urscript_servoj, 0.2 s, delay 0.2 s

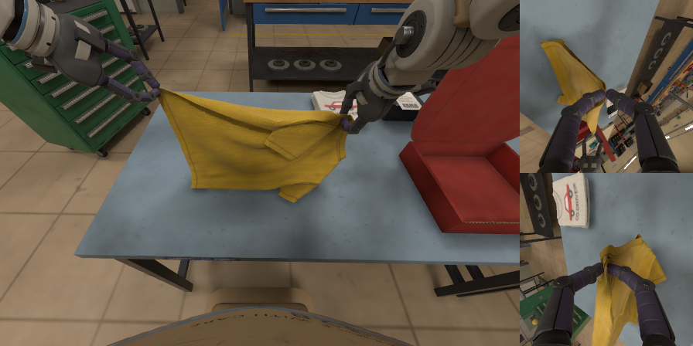R joints 137 23 -114 117 -68 0 2, 469 -186 216, 55 0 -83, -83 0 -55, 0, tips 0 -10 144, 0 7 143. L joints 134 50 -101 115 -61 10 -17, 472 210 283, 53 -39 -75, 84 11 53, 0, tips 0 7 147, 0 -8 148. Torso joints 423. Base. Head 0 52. Camera 104 1 484, 61 0 -79, 0 -100 0
servoj([2.3948, 0.4018, -1.9954, 2.0429, -1.1841, 0.0046, 0.0384]) # right
rq_move(255) # right
set_thumb([0.000, -0.010, 0.144]) # right
set_index([0.000, 0.007, 0.143]) # right
servoj([2.3310, 0.8801, -1.7693, 2.0032, -1.0710, 0.1763, -0.3022]) # left
rq_move(255) # left
set_thumb([0.000, 0.007, 0.147]) # left
set_index([0.000, -0.008, 0.148]) # left
set_torso([0.423])
set_base([0.000, 0.000, 0.0000])
set_head([-0.0010, 0.9072])

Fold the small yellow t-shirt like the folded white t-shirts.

servoj([2.2856, 0.3766, -2.0445, 1.9258, -1.1298, -0.0837, -0.0524]) # right
set_thumb([0.000, 0.009, 0.134]) # right
set_index([0.000, -0.020, 0.128]) # right
servoj([2.2265, 0.8373, -1.8067, 1.9127, -1.0053, 0.0959, -0.3909]) # left
set_thumb([0.000, -0.020, 0.130]) # left
set_index([0.000, 0.031, 0.122]) # left
